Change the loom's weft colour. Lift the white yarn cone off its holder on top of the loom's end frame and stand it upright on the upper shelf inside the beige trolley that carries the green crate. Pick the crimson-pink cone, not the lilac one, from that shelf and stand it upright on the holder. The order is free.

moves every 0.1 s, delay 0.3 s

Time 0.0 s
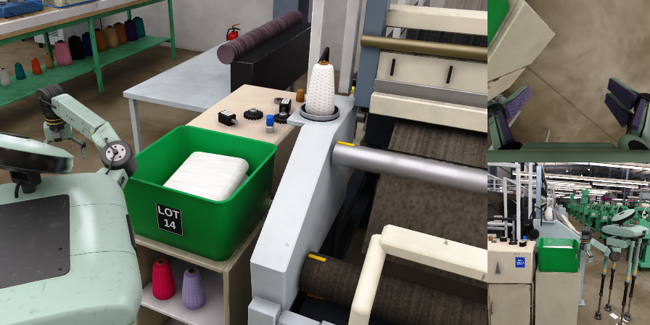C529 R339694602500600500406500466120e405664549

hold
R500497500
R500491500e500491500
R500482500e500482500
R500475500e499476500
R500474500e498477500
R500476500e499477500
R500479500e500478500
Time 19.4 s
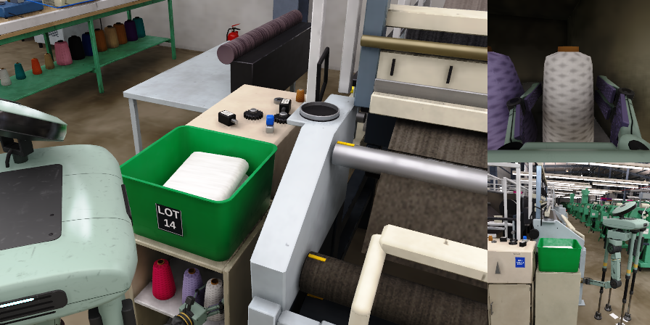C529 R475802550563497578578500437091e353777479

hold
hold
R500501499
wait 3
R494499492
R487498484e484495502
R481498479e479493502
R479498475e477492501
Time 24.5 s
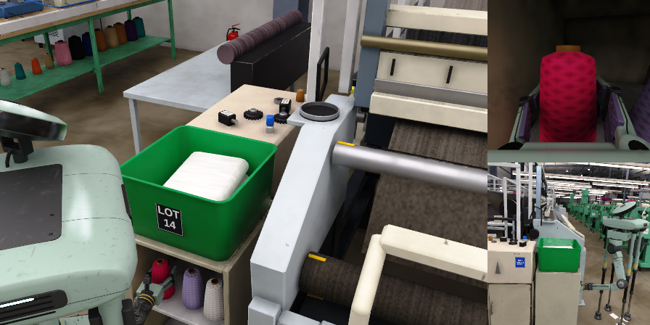C529 R422802579525497597597500475074e334769478

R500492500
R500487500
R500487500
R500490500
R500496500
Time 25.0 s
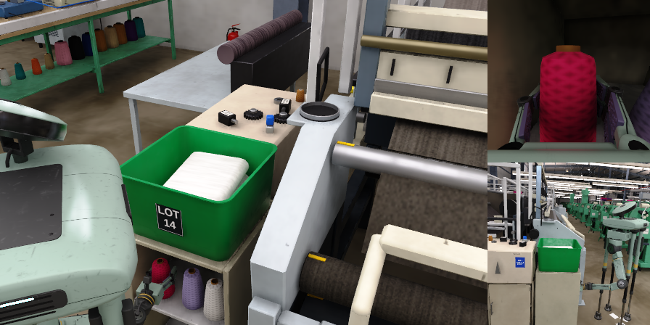C529 R422801579525497597597500475074e334769478

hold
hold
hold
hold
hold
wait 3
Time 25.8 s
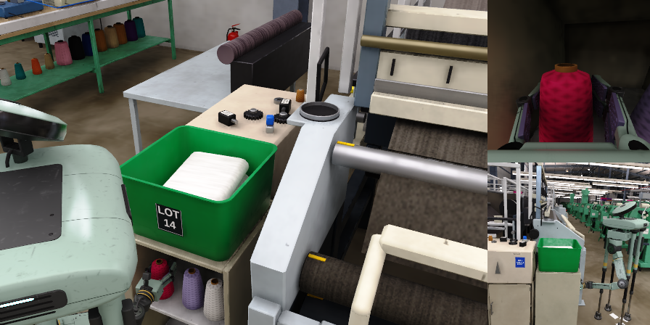C529 R422797579525497597597500475076e333769477

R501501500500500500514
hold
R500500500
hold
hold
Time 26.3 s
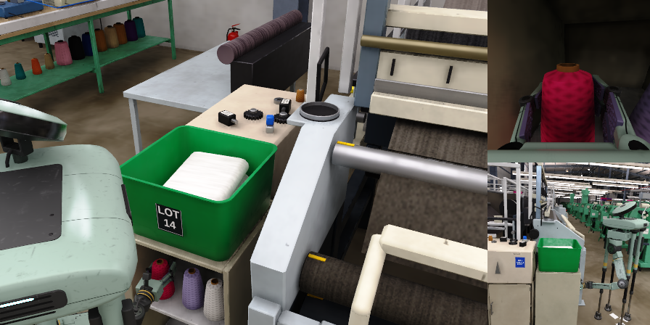C529 R422798579525497597597500475073e333769477

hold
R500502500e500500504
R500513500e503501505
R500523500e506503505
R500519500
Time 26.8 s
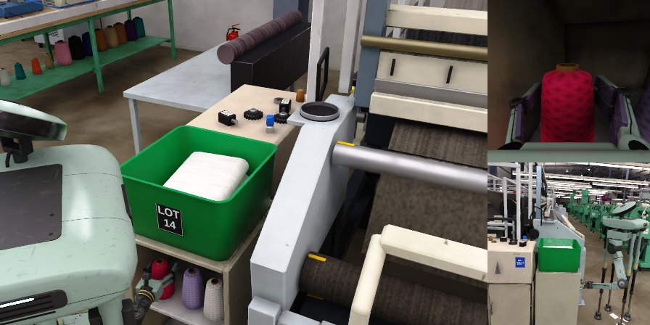C529 R422797579525497597597500475088e333769477

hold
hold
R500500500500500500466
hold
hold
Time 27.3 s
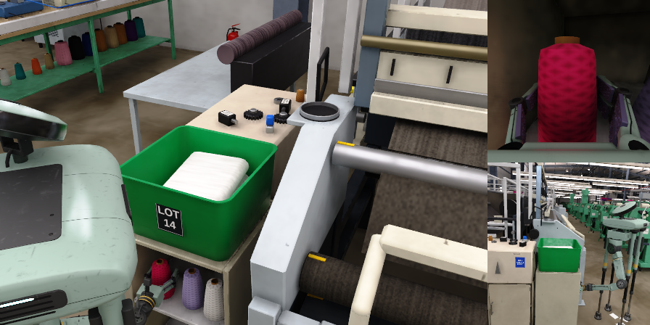C529 R422804579525497597597500475088e335770478

hold
hold
hold
R500499500
R500495500
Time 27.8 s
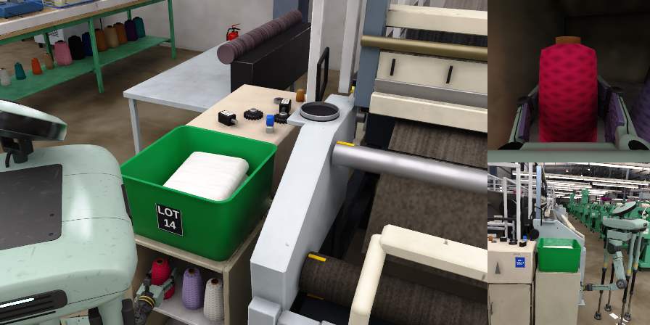C529 R422804579525497597597500475076e335770478

R500491500
R500487500
R500487500
R500491500
R500496500
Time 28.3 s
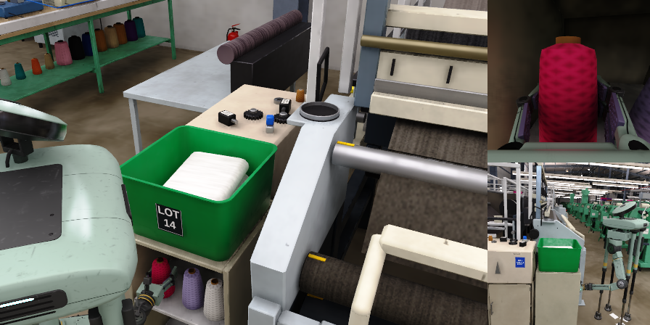C529 R422802579525497597597500475076e334769478

hold
hold
R497496490e493496499
R494491480500499500500e487493496
R492488471500498500500e484491492
R491486468501497500500e486491490
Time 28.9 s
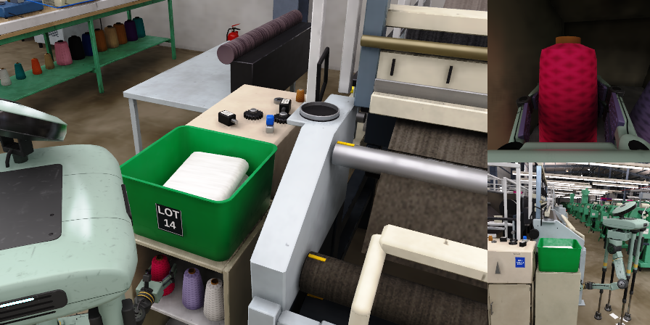C529 R422799579525497597597500475076e333769477

R489483463501495500500e486490487
R486478459502493501500e487491485
R483471457503490501500e489492483
R480465460504487501500e493493482
R478459465504484501500e498496481
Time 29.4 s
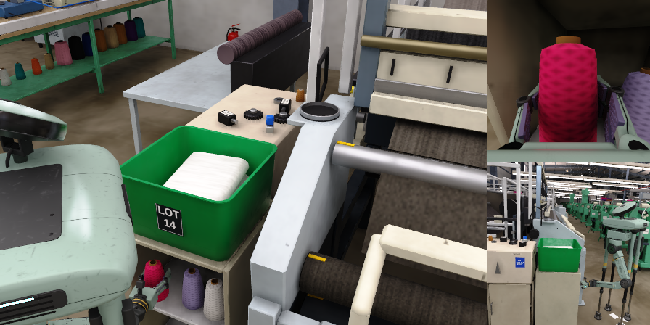C529 R418793564521497598598500479076e326764473

R477454471505482501500e503499482
R479451478506481502500e509505485
R483448483507481502500e516510488
R489447487507480502500e526516492
R495445490507480501500e535521497
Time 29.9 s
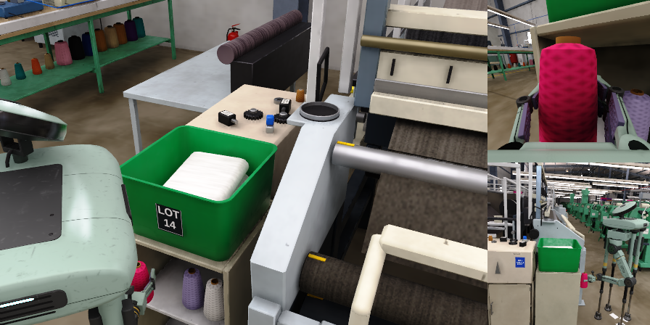C529 R408775544498492600600503502076e323761463

R502443491506480501500e546526503
R508443492506482501500e553527509
R514442492505484500500e559525514
R518444493504487500500e561521518
R521444492503490500500e564517521
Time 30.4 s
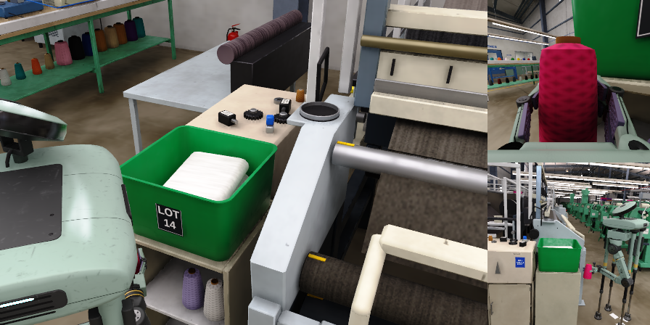C529 R403748537465481592593505536076e337770460

R522447492502493500500e562511522
R523446491501495499500
R523447490
R524448488500500499500
R525448487499502499500
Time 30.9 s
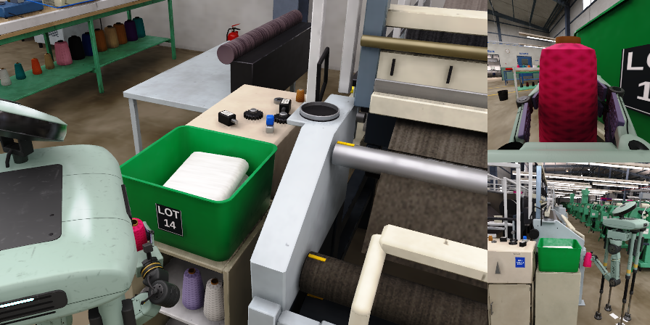C529 R412719533446477581583502556076e369780470

R526450487498504500500
R526450488498506500500
R528451489498508499500e560475506
R531451491498509499500
R534453496498510499500
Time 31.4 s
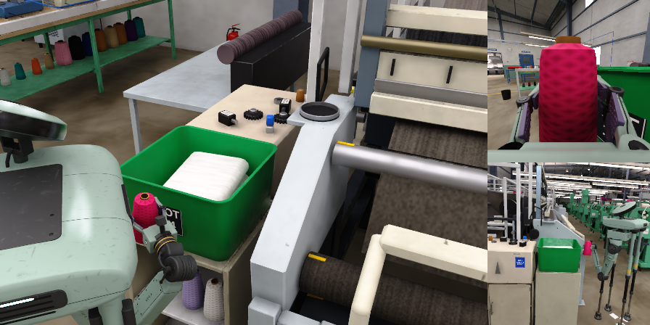C529 R425692527445480581583502556076e404776482

R536454501498511499500
R539456506497512499500
R540460511498512500500
R541462515498512500500
R542464519498512500500
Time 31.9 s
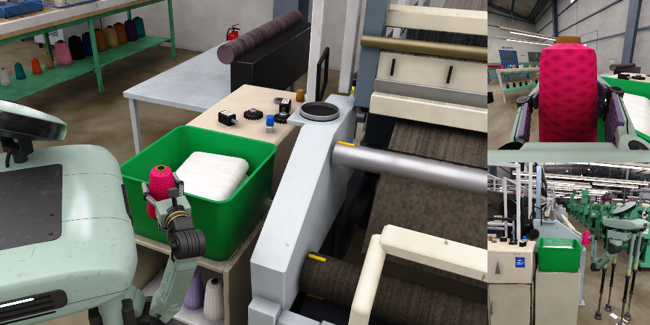C529 R442667524458485590591502542076e434759485

R545466521498512500500
R546468523498512500500
R546471523498513500500
R546472523499514500500
R547473523499513500500
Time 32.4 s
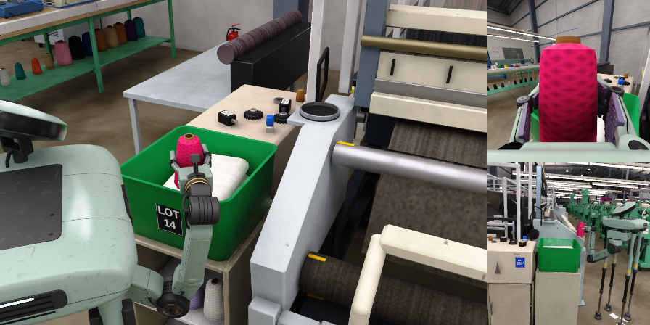C529 R463648532477490597597503524076e452739486

R548472523498513500500
R547472521498513500500e511468506
R548472520499514499500e510467507
R548473521498514499500e509466505
R549472521498514499500e507466505
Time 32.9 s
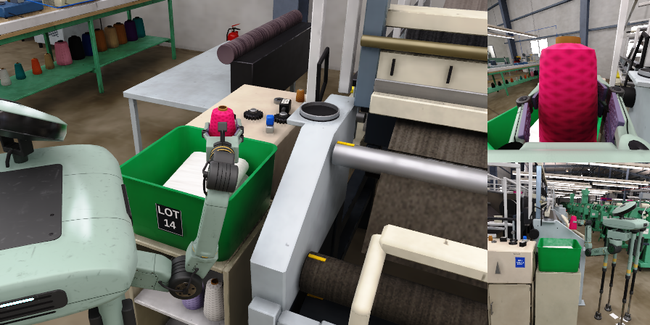C529 R487632544498494600600503503076e460722488

R548472521499514500500e506464506
R548474522499514500500e503466509
R549477524499514500500
R548479525500514499500
R545484524500514499500
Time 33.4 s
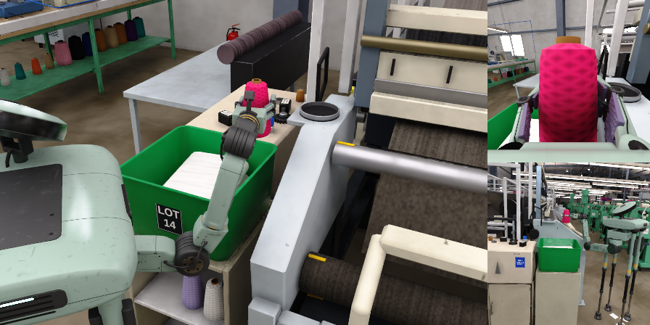C529 R512617555520497598598502480076e465703491

R538490521500512500500
R523496513500508500500
hold
hold
hold
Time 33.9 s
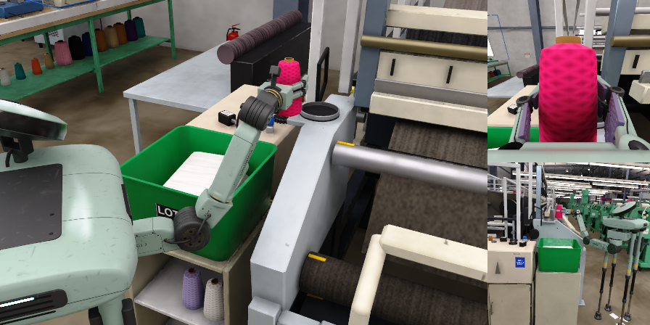C529 R535607567542498591591501458076e465685495

hold
hold
R507499505499502500500
R514498510499504500500
R519498513500506500500
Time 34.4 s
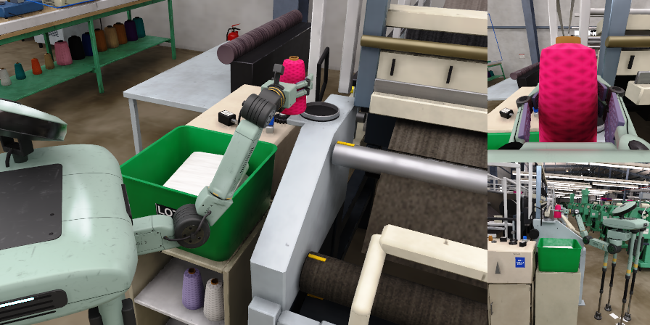C529 R537607568545497589589501455076e465685496

R521499514500507500500
R525500516500507500500
R528500519500508500500
R530501520500508499500
R528501519500508499500
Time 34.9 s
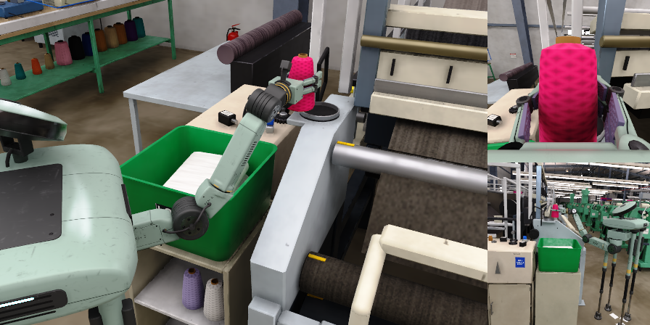C529 R545606574552498585585501448076e464680499

R525504516501507499500
R519506513501506500500
R513511508500504500500
R506513504
R503514501
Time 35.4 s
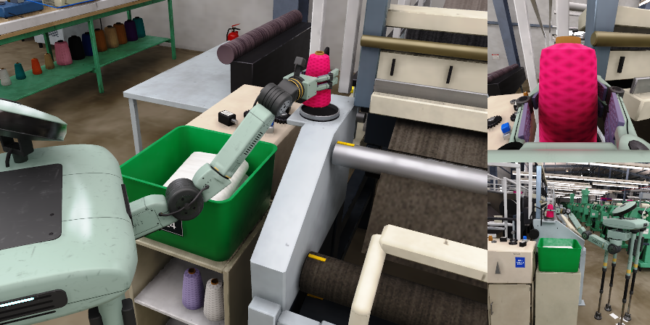C529 R559608584562497578578500438076e460669505

R501512500
R500509500e501512503
R499507500500500500526
hold
R500502500
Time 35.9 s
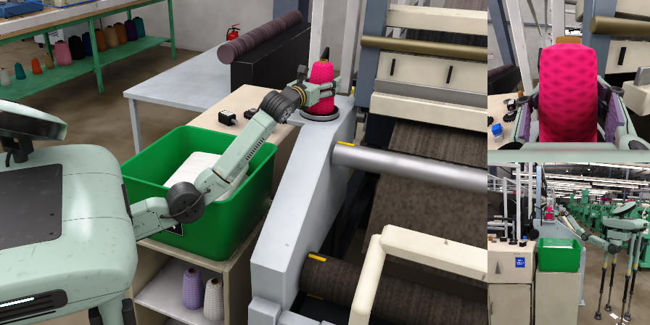C529 R562615586564497577577500436076e460673506

R501502500
hold
hold
hold
hold
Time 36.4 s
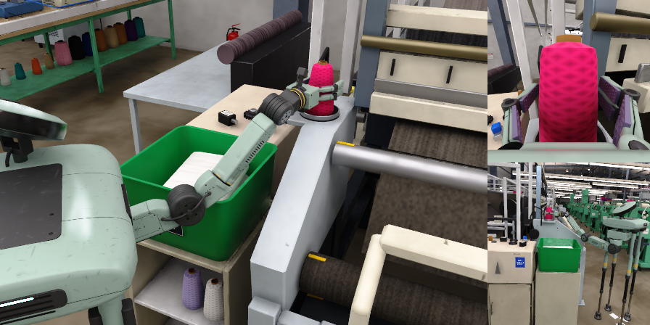C529 R561616586564497577577500436102e460675507

R492498491
R483495480
R475492470
R472491466
R470491464
R471491465
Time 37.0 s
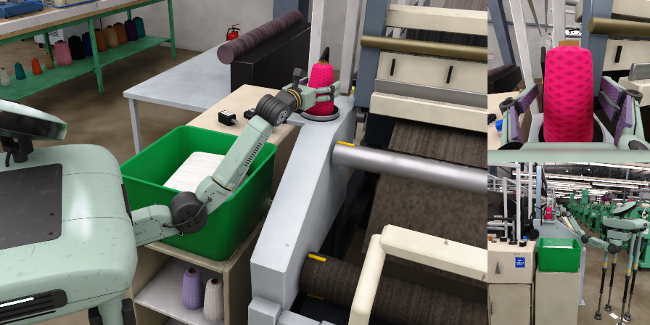C529 R557615580564497577577500436102e462680505

R474492469
R478494475
R487496486
hold
R500500500
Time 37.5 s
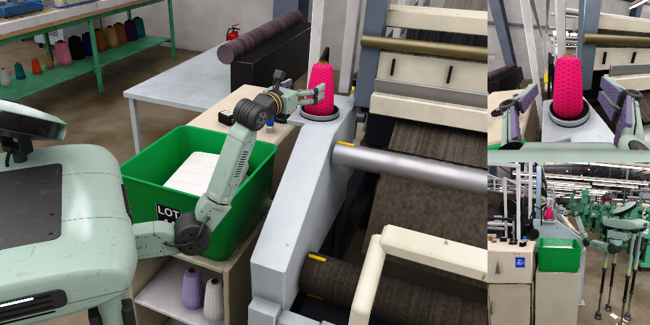C529 R543610563564497577577500436102e465691495

hold
hold
hold
hold
hold
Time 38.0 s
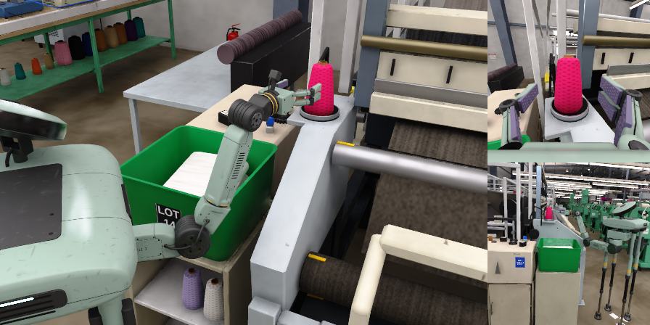C529 R541610561564497577577500436102e465692493

hold
hold
hold
hold
hold
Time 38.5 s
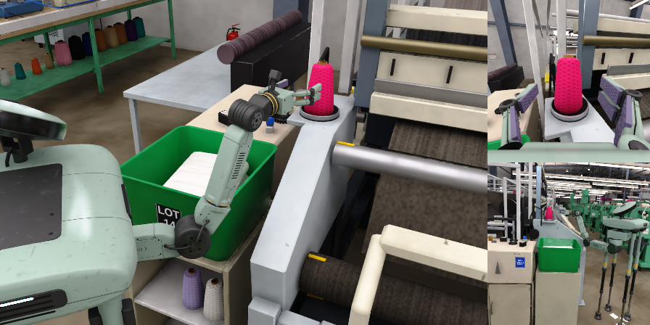C529 R541610561564497577577500436102e465692493

done
